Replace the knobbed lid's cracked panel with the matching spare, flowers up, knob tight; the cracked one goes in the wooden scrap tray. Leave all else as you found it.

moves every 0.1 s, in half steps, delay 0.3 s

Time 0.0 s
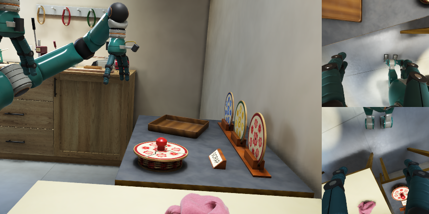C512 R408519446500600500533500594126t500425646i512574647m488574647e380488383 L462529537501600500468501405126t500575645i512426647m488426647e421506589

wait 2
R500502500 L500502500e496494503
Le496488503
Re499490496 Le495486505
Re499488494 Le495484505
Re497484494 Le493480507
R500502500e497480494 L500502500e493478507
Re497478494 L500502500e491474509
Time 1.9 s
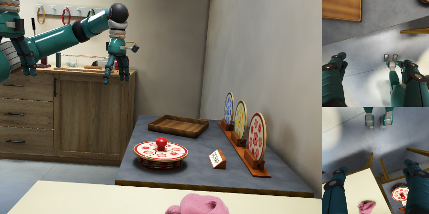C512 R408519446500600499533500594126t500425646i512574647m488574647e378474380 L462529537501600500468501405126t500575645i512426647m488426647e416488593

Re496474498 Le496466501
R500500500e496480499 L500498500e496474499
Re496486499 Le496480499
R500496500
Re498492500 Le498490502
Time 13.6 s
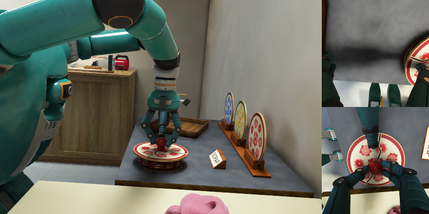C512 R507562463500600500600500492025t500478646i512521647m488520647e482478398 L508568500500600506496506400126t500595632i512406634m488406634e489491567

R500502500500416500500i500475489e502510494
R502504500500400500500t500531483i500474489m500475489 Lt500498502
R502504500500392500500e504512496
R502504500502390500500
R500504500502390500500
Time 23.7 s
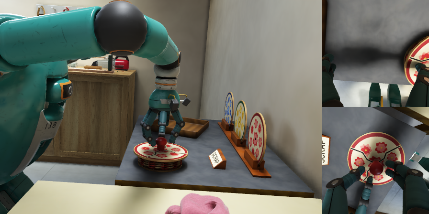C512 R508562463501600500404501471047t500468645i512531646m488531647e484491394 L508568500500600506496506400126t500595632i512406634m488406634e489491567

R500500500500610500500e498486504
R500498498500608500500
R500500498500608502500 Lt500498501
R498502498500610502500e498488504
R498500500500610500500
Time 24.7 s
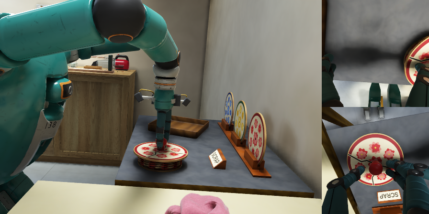C512 R507562463500600501522499598048t500467646i512532646m488532647e484485395 L508568500500600506496506400126t500594632i512406634m488406634e489491567

R500500500500608500500
R498500500500610500500e497482508
R498500502500610502500 Lt500499501
R500500502500610502500e497484508
R502502502500610500500
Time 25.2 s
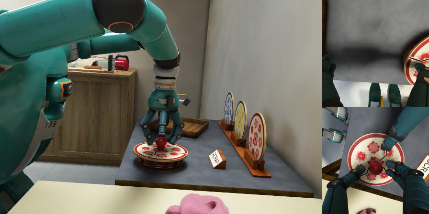C512 R507562463500600500595500530048t500467646i512532646m488532647e483480397 L508568500500600506496506400126t500594632i512406634m488406634e489491567

R502500502498608500500t500505500i500496500m500496500e497482512
R502496502500610500500t500506500i500495500m500495500
R500500500500608500500t500506500m500495500e495480510
R500502500500594502500t500506500i500495500m500495500
R500500500500576502500t500506500i500495500m500495500
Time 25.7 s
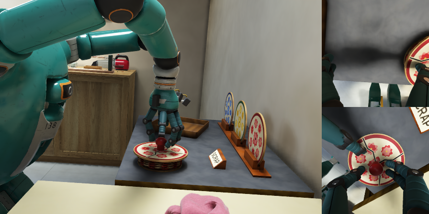C512 R507562464500600500574500433044t500469646i512530646m488530647e482476400 L508568500500600506496506400126t500595632i512406634m488406634e489491567

R502500500500546500500t500506500m500495500
Rt500506500i500496500m500495500 Lt500498502
Rt500506500i500496500m500495500
Rt500501499i500496500m500498500
Rt500502499i500500501
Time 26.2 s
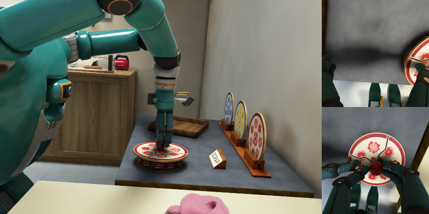C512 R507562464500600500515500401027t500479646i512523646m488522647e481473401 L508568500500600506496506400126t500595632i512406634m488406634e489491567

Rt500514494i500491497m500489496 Lt500498501
R500500500500494500500t500527488i500482493m500480492
R500500500500468500500t500534481i500475489m500474488e500500500
R498498500500436500500t500533482m500474489 L502500500
R498498500500412500500
R498500498500398500500t500531483e503516488 L500500500
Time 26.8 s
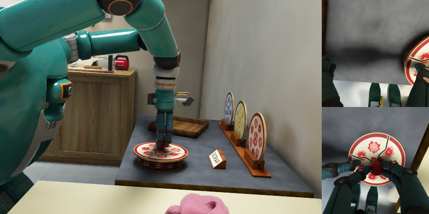C512 R507562464500600500521500402022t500482645i512520646m488520646e481473401 L508568500500600506496506400126t500595632i512406634m488406634e489491567

R498500498502392498500
R498498498502390498500
R498498498500390500500e503516492
R500500498500392500500
R500500498500392500500e502510494 Lt500498501
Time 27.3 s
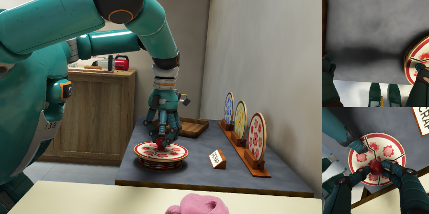C512 R507562463500600500589500455021t500482645i512520646m488520646e482476399 L508568500500600506496506400126t500595632i512406634m488406634e489491567

R500500498500390500500
R500500498500390500500
R502500498502390500500e501514490
R502500498502390500500
R502498498500390498500
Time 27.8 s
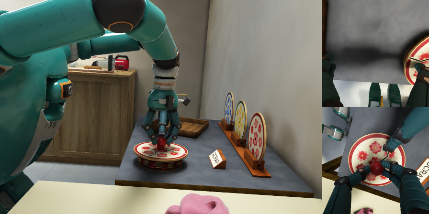C512 R507562463500600500584500555021t500482645i512520646m488520646e483480397 L508568500500600506496506400126t500594632i512406634m488406634e489491567

R502498500500390498500e502512496
R502500500500390500500
R504500500500390500500e502510498
R502500500500390500500 Lt500499501
R502500502500390498500
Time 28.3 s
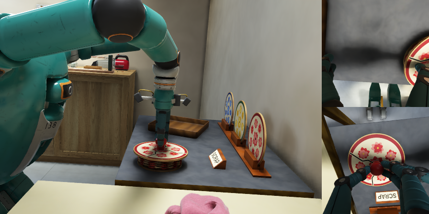C512 R507562462500600500495500600021t500482645i512520646m488520646e483485395 L508568500500600506496506400126t500594632i512406634m488406634e489491567

R502500502502392500500e502512498
R502500502502390500500
R502500502500390498500e502506502
R500500502500392498500
R500498502500390500500
